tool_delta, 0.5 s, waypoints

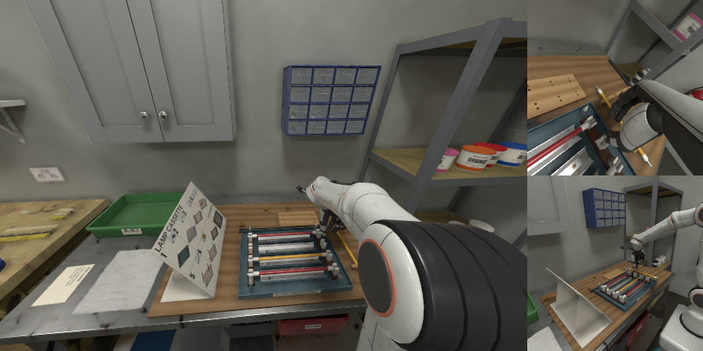R 286 569 572, -2 100 1, 84 1 54, 30, tips 21 41 177, 34 92 178, 9 92 178, -14 57 93, -30 55 84. Base. Head -5 28. Camera 680, 0 46 89, 100 0 0

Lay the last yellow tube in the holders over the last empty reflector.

R456552520498499543499t500500500i500500500m500500499r500500500l500500499 B500500500
